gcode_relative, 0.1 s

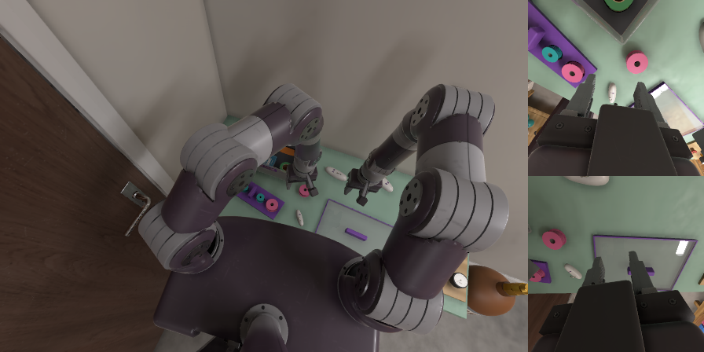R 398 -213 925, 1 1 -100, 3 -100 -1, 41. L 388 -16 899, 0 1 -100, 35 -94 -1, 63. Base. Camera 3 13 1721, 42 11 -90, 25 -97 0

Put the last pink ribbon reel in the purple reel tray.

T1 G91 G1 X1.0 Y-6.9 Z0.4 A0.0 B0.0 C-0.7 S41.1
T2 G91 G1 X7.0 Y-10.5 Z-8.3 A0.1 B0.1 C0.6 S63.1
